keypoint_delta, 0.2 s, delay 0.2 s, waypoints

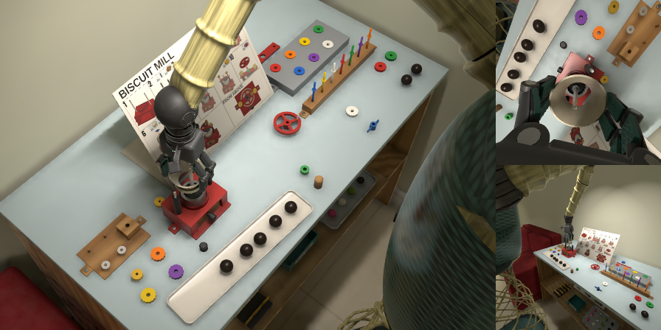R -136 1099 729, 1 100 0, -91 1 42, 83. Base. Camera 2062, 0 83 56, 100 0 0

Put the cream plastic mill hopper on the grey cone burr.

R507529503491500504508499495 B500500500
